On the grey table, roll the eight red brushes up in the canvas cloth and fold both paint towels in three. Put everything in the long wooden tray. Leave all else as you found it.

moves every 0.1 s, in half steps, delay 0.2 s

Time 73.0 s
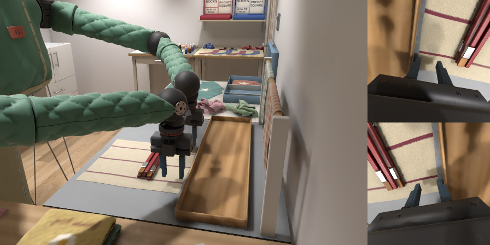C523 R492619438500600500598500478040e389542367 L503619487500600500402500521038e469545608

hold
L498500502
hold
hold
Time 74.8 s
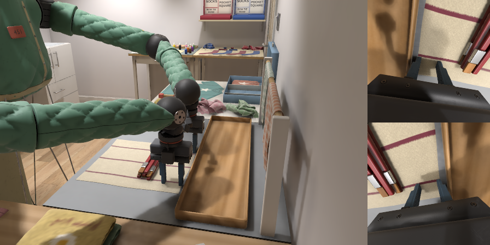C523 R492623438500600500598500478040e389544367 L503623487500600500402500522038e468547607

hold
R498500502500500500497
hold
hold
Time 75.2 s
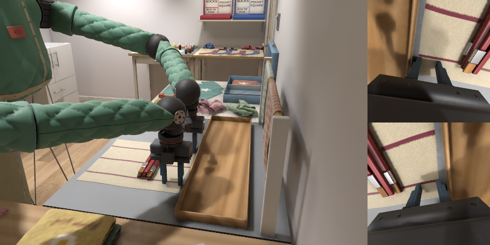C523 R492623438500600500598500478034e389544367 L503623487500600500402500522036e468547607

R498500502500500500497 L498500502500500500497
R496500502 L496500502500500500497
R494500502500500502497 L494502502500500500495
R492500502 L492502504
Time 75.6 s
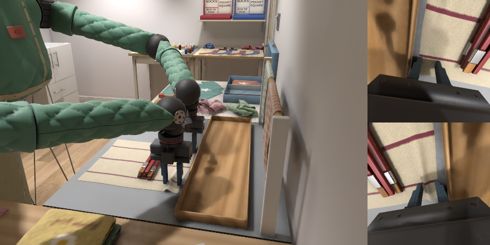C523 R491623438500600500598500478028e389544367 L503623487500600500402500522028e468547607

R492500504500500500496 L492500504500500500496
R492500504 L492500504
R492500502498500500496 L494502502500500500496
R494500502 L494502502
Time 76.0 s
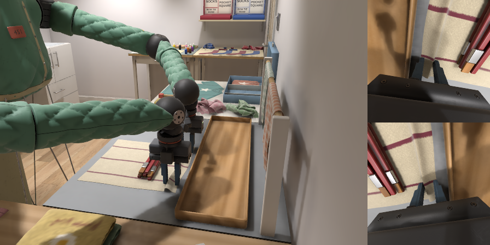C523 R491623438500600500598500478024e388544367 L502623487500600500402500521024e468547608

R494500502500500500496 L492500504500500502496
R494500504 L492502504
R492500504500500502496 L494502504500500500496
L492502504
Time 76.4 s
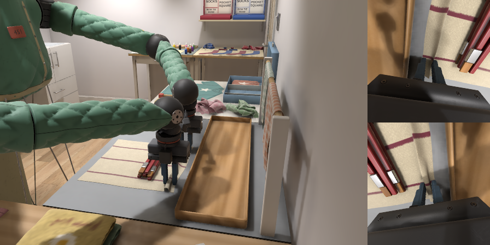C523 R490623438501600500598499478013e388544366 L501623487500600500402500521013e468547608

R494500504500500500496 L492502504500500500497
R492500504 L492502504
R492500502500500500497 L492502504500500500497
R494500502
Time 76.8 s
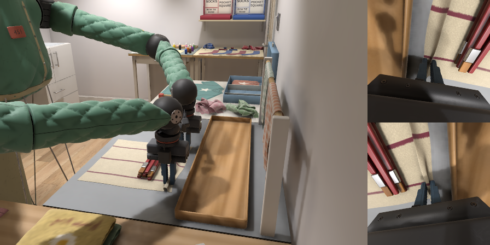C523 R489623438501600500598499478009e387544366 L500623487500600500402500521006e468547608

R494500504500500502495 L494502504
R492500504 L492502504500500502495
hold
R492500502 L494502504
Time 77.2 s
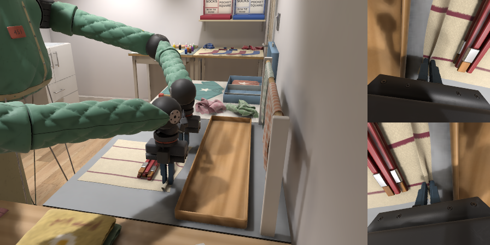C523 R488623439500600500598500478008e387544366 L500623487500600500402500522002e468547609

L492502504
R494500504
hold
hold
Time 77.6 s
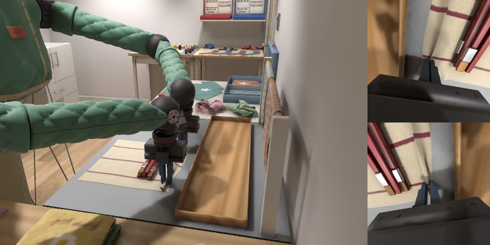C523 R487623439500600500598500478008e386544366 L499623487500600500402500522002e468547609

hold
hold
Re514494506
Re520476504
Re524464502
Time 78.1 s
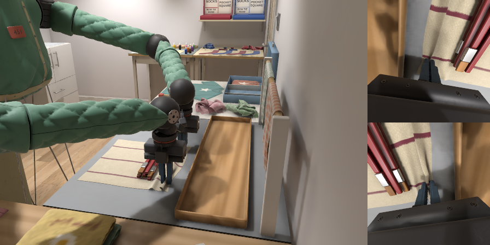C523 R487623439500600500598500478008e387543366 L499623487500600500402500522002e468547609

Re524460502
Re524464504
R498500502500500500500e524466506
Re528462508
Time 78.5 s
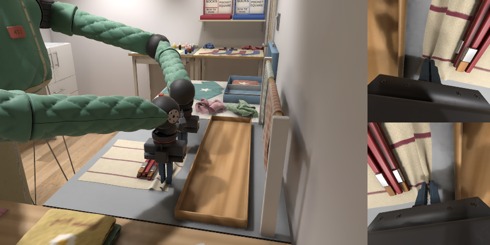C523 R487623439500600500598500478008e390534365 L499623487500600500402500522002e468547609

Re528460508
Re528462510
Re530460512
Re528462512
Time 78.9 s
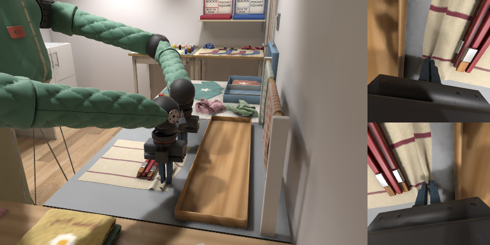C523 R487623439500600500598500478008e393525365 L499623487500600500402500522002e468547609

Re530462514
Re528462514
Re530460516
Re528464516
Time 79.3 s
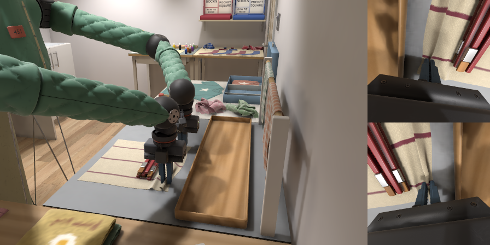C523 R487623439500600500598500478008e397515366 L499623487500600500402500522002e468547609

hold
hold
hold
hold
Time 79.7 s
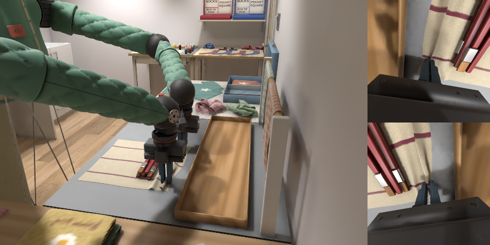C523 R487623439500600500598500478008e399510367 L499623487500600500402500522002e468547609

R498496502 L498498502500500498500
R498492502498500498500 L496494504
R498486502498500494500 L496488504498500496500
R498480502498500492500e504492502 L494480504498500494500
R496476502498500492500 L492476502498500492500
R496476502498500492500 L492478502498500492500
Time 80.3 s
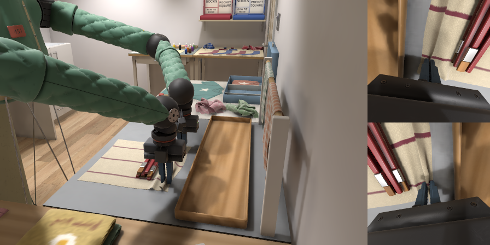C523 R487622439502600499598497478008e398509367 L499622488502600499402502522002e468546610

R496476502498500490500 L494476502498500490500
R494478504498500490500 L492480504498500490500
R490478504496500488500 L490478504496500488500
R488480506496500488500 L488480504496500488500
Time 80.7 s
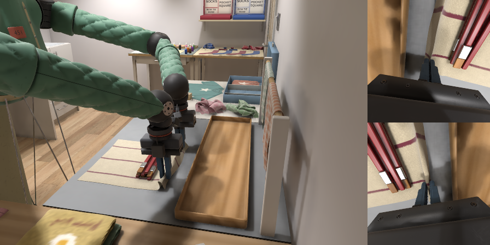C523 R487618439509600498597491478008e395507365 L497618488509600498403509521002e469544613

R486480504496500486500 L486480504496500486500
R484480504496500486500 L484480506498500486500
R482482506496500484500 L482482506498500484500
R480482508496500482500 L480482506496500482500
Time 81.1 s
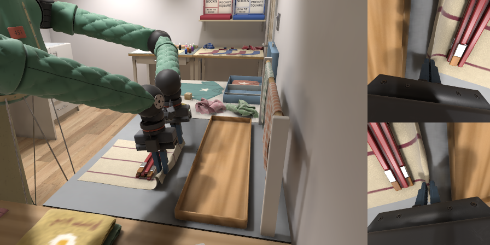C523 R484614439518598496596482479008e391506362 L495614488518598496404518521002e469542616

R476484506496500480500 L476484506496500480500
R474484508496500478500 L476484506496500478500
R478488506496500482500 L478488506496500482500
R484492506496500488500 L484492506498500488500
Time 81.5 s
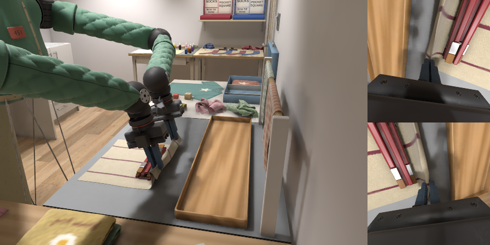C523 R480611440531595493593468479008e384507359 L491611489530595493407531521002e469541619

R492496504498500494500 L492496504498500494500
hold
hold
hold
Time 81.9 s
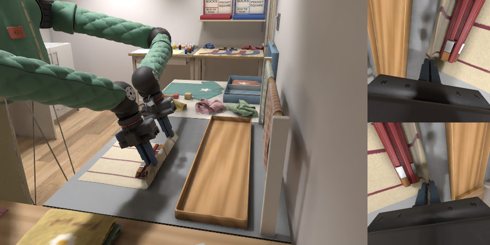C523 R478610441538592491590461480008e382508358 L489610490538592491410539520002e469541620

hold
hold
hold
R498496502
L498498502500500498500
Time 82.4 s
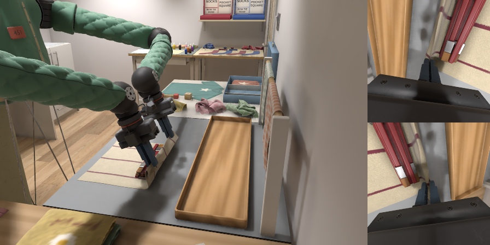C523 R478610441538592491590461480008e382508358 L489610490538592491410539520002e469541620

R494496502498500496500e508498504 L494498504500500496500
R488496504498500492500 L488496504498500492500
R482496506496500486500 L482496506496500486500
R476498508496500482500 L476496508496500482500
R474496508496500480500 L474496508496500480500
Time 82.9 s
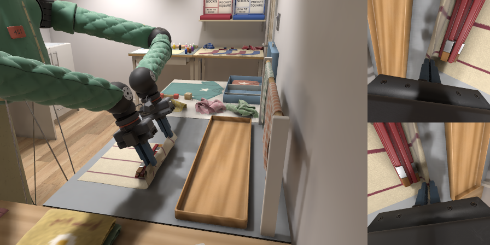C523 R475610441544589490587454481008e380508357 L486610490544589490413545519002e469541620

R474496506496500482500 L476496506496500482500
R478500506496500484500 L478500506496500484500
R482502506496500486500 L482502506496500486500
R484504506496500488500 L484502506498500486500
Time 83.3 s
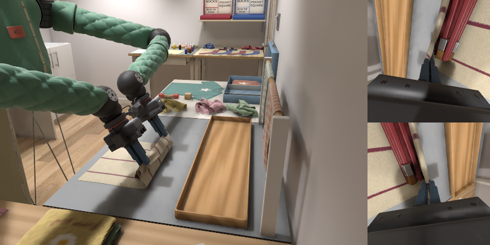C523 R471610442554583488581445482008e375512355 L482610491554584488418555518002e468542621

R486502506496500488500 L484504506498500488500
R484504506498500488500 L484506504498500488500
R486504504498500490500 L486506504498500490500
R488504504498500492500 L490504504498500492500
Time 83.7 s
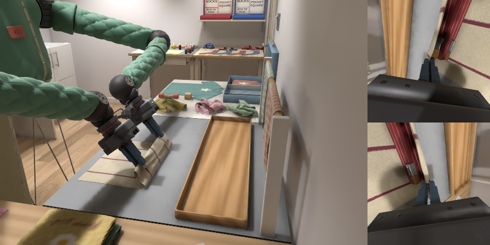C523 R469611443561578486576437483008e374515354 L479611492561578486424562517002e467544621

L494504504500498494500
R496500502500500498500
L498498502500500498500
hold
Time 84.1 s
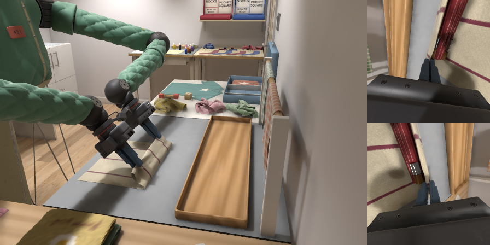C523 R467612443564576486574435484008e373516354 L478612492564576486426565516002e467546621

hold
hold
R498496502500500500510 L498496502500500500510
R498496502500500500504
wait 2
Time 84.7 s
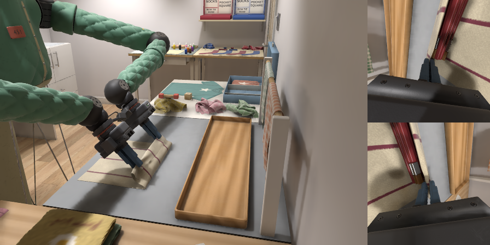C523 R467612443564576486574435483018e372516354 L478612492564576486426566516012e467546621

R500496502498500500509 L500496502500500500508
R502494502 L502494500
R504492502500500500515e512494504 L504492500500500500507
R506490500e512490504 L506490500
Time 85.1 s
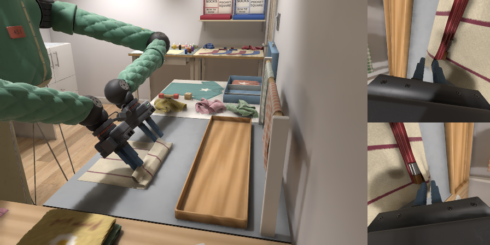C523 R467612443564576486574435484021e373516354 L478612492564576486426566516020e467546621

R508488500498500498503 L508488500500500500503
R508488500 L506490500
R504492500500500500500 L502494500
L500494502
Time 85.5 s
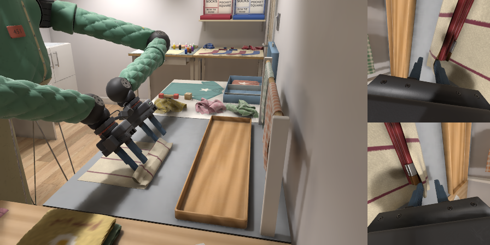C523 R469610443564575486574434484030e373515354 L480611492564576486426566516030e467544621

hold
hold
L498498502
hold
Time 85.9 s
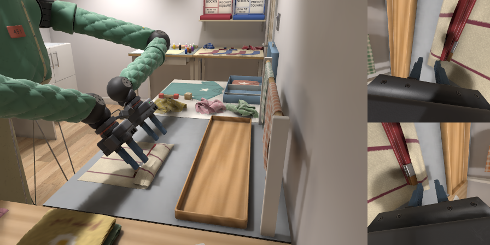C523 R469610443564576486574434484030e373514354 L480610492564576486426565516030e468544621

hold
R498496504500500506503 L498496500500500506503
R498494506502500512509 L498494498502500512509
R500492508504500520500 L498492496504500520500
R500490510506500528508 L496490494506500526506
R498492510506502532500 L496490494508500530500
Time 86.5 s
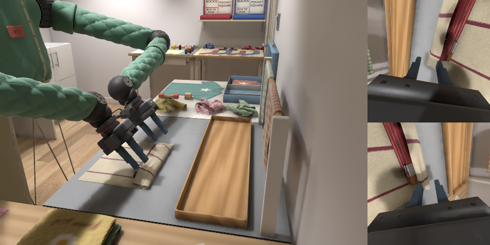C523 R469610443560579487577439483039e374513355 L480610491560579486423561517039e468543621

R498492508504502532504 L496490496508498530505
R498496506502502532500 L496494498508498530500
R498498504502502532505e546478518 L496496498510500528505
R498502504502502530500 L496500500510500528500
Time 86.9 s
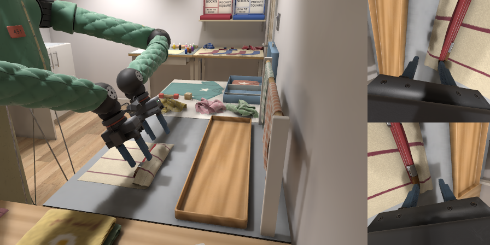C523 R469609444540591493589460480049e377508356 L480609490539592490410540519050e468542621

R498504502500502530504 L496502500510500528504
R498506504500502530500 L498504500510500528500
R498508504502502530500 L498504498508500526500
R498508502500502526500 L496504500508500520500
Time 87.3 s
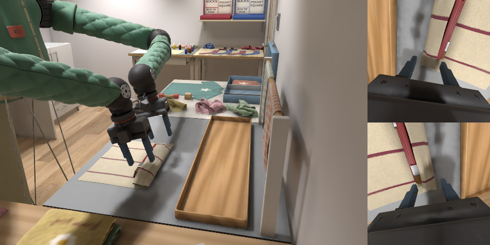C523 R469610444523597497595477479058e382506358 L480610490522597494405522521059e468543619

R496510502498500522500 L494506500506500516500
R498510502498500516500e540498520 L494506500504502512500e500510482
R496512504496502514500 L496508500504502510500
R496514502496502512500 L496510502504502508500
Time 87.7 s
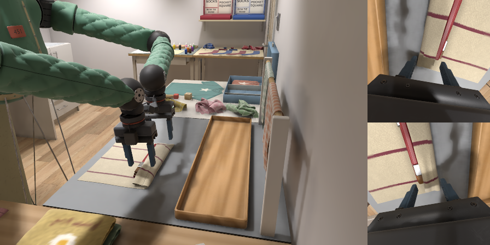C523 R469612444508600501597492479058e386505360 L480613490506600497402507521059e468545617

R496516502496500510500 L496512502504500504500
R496514502496500508500 L496510500504500502500
R494508502 L494504500502502502500
R490504504 L490500502
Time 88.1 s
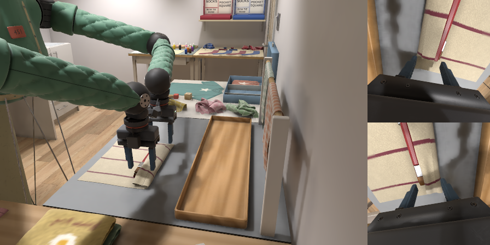C523 R469615444502600502598499478058e388506361 L480616490500600499402500520059e467547616

R488500504 L488498502
R486500504 L486496502
R486498504 L484494504
R486498504 L486494504
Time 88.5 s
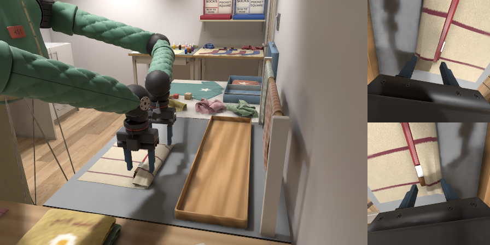C523 R467616445501600502598499478058e388506361 L478617491499600499402499521059e467547617

R488498504 L488494502
R488498504 L488492502
R488496504 L488492502
R488496504 L488492502
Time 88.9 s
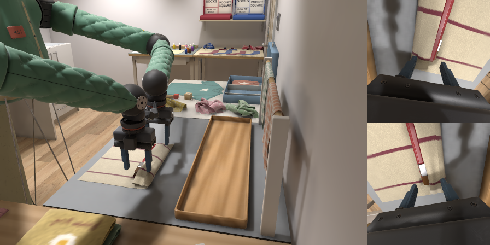C523 R465616445501600502598499478058e387506360 L476616491499600499402499521059e467547617

R486496506 L486492504
R486496504 L486492504
R488498504 L488494502
hold
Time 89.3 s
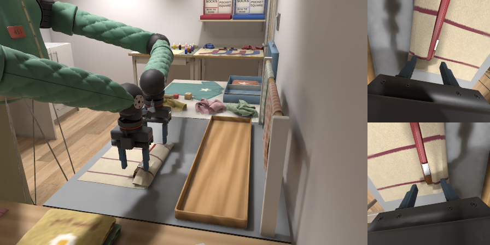C523 R463615446501600502598499478058e385506359 L474616492499600499402499521059e467547618

hold
hold
hold
hold
R496496502498500502500 L498492502498500498500
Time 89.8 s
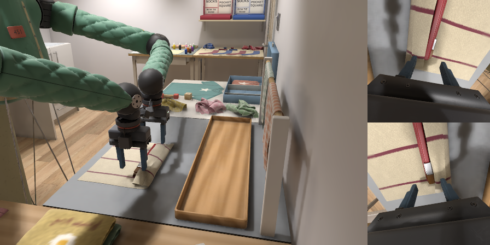C523 R462615446501600502598499478058e385506359 L473616492499600499402499521059e467548618

R496492502504500500500 L498488502492500500500
R498492500510500500500 L498488502486502502500
R500492502514500498500 L498492500484502502500
R506494504514500498500 L504494496484500502500
R514496508514500496500e504504502 L510496490486500502500
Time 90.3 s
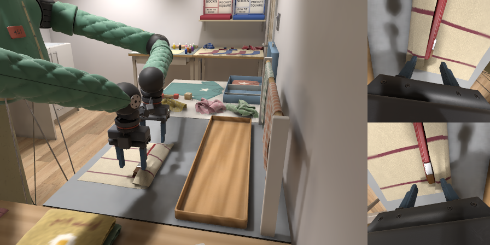C523 R462614446502600508598500478058e381507357 L473614492498600492402499522059e466549623

R524496512512500496500 L516498482486500504500
R530498516512500496500 L520498474488500504500
R528498516510500498500 L518498476490500502500
R520498510 L512498484492500500500
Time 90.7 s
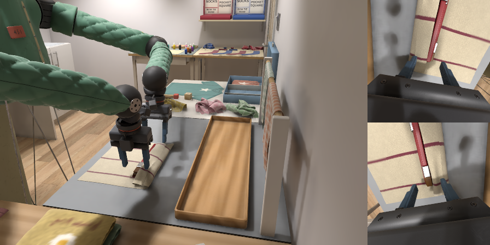C523 R466614448504598518598500478058e381508357 L475614489495598482402499521059e465552624

R510500506 L506500494
R500502504502500500500 L502502500
R496504504 L498506502
R496506502 L496508502
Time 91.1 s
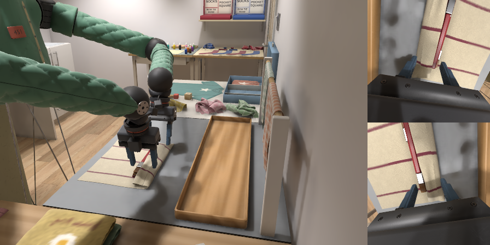C523 R470615449505598521598500478058e383509358 L478614485495597478402500521059e464553623

R496506502 L498506502
R498504502 L498504502
R496500502 L496500502
R494498502 L492498504
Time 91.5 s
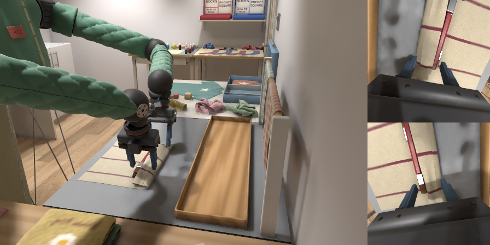C523 R469616449504597522598500478058e383509358 L478616485495597478402500521059e464554623

R490496504 L490496504
R490496504 L490496504
R490496504 L490496502
R492496502 L492496504
